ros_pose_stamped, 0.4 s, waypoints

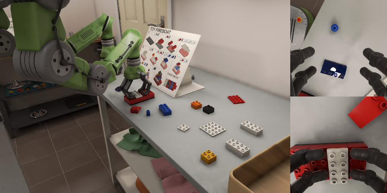R 464 -44 28, 0 0 -100, -96 26 0, 35, tips 18 -27 129, 18 24 129, -18 25 129, -18 -25 129. L 500 183 75, 0 0 -100, 95 31 0, 78, tips 19 47 146, 18 -47 147, -18 -47 146, -18 47 147. Base. Camera -128 -745 469, 61 66 -44, 71 -70 -7
right_pose: {position: {x: 0.4637, y: -0.0440, z: 0.0279}, orientation: {x: 0.607, y: -0.795, z: 0.001, w: 0.003}}
right_gripper: {position: 0.0353}
right_thumb: {thumb_x: 0.0183, thumb_y: -0.0271, thumb_z: 0.1294}
right_index: {index_x: 0.0184, index_y: 0.0242, index_z: 0.1289}
right_middle: {middle_x: -0.0184, middle_y: 0.0248, middle_z: 0.1290}
right_ring: {ring_x: -0.0184, ring_y: -0.0251, ring_z: 0.1289}
left_pose: {position: {x: 0.4999, y: 0.1829, z: 0.0753}, orientation: {x: -0.587, y: -0.810, z: 0.002, w: 0.001}}
left_gripper: {position: 0.0781}
left_thumb: {thumb_x: 0.0188, thumb_y: 0.0470, thumb_z: 0.1464}
left_index: {index_x: 0.0184, index_y: -0.0471, index_z: 0.1468}
left_middle: {middle_x: -0.0184, middle_y: -0.0469, middle_z: 0.1464}
left_ring: {ring_x: -0.0184, ring_y: 0.0465, ring_z: 0.1468}
base: {forward: 0.0000, left: 0.0000, turn_left: 0.000}

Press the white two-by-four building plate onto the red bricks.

right_pose: {position: {x: 0.4637, y: -0.0440, z: 0.0379}, orientation: {x: 0.610, y: -0.792, z: 0.001, w: 0.003}}
right_gripper: {position: 0.0361}
right_thumb: {thumb_x: 0.0183, thumb_y: -0.0270, thumb_z: 0.1300}
right_index: {index_x: 0.0184, index_y: 0.0265, index_z: 0.1302}
right_middle: {middle_x: -0.0184, middle_y: 0.0259, middle_z: 0.1300}
right_ring: {ring_x: -0.0184, ring_y: -0.0255, ring_z: 0.1299}
left_pose: {position: {x: 0.5000, y: 0.1827, z: 0.0754}, orientation: {x: -0.587, y: -0.810, z: 0.002, w: 0.001}}
left_gripper: {position: 0.0776}
left_thumb: {thumb_x: 0.0188, thumb_y: 0.0468, thumb_z: 0.1464}
left_index: {index_x: 0.0184, index_y: -0.0468, index_z: 0.1468}
left_middle: {middle_x: -0.0184, middle_y: -0.0470, middle_z: 0.1464}
base: {forward: -0.0001, left: -0.0007, turn_left: 0.000}
